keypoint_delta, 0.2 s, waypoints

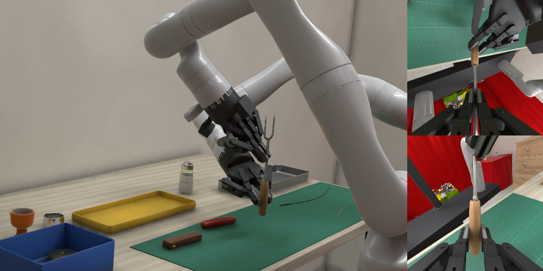R 158 404 1475, 42 40 -82, -91 25 -34, 18. L 140 288 1405, 68 73 4, 44 -45 78, 5. Camera 501, 1 18 98, 100 -7 0

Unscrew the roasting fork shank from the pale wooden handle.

R499500499485503495518494507 L490519464507469558527466561
